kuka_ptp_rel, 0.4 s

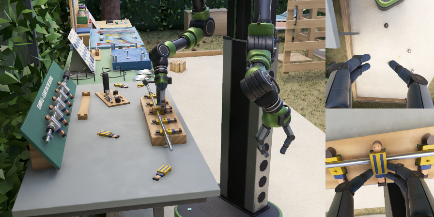R joints -12 -25 108 33 -58 122, 329 -116 897, 0 0 -100, -52 -85 0, 26, tips 0 -22 145, 12 22 146, -12 21 146. L joints 38 12 78 -38 -104 -73, 382 539 935, 0 0 -100, -87 50 0, 41, tips 0 30 146, 12 -29 147, -12 -29 146. Torso joints 810. Base. Camera 1357 1241 1514, -57 -75 -35, -79 61 -3

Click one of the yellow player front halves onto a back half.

R: PTP_REL {A1 0.05, A2 0.06, A3 -0.54, A4 0.19, A5 0.37, A6 -0.36}
R: GRIP(11.3)
L: GRIP(41.5)
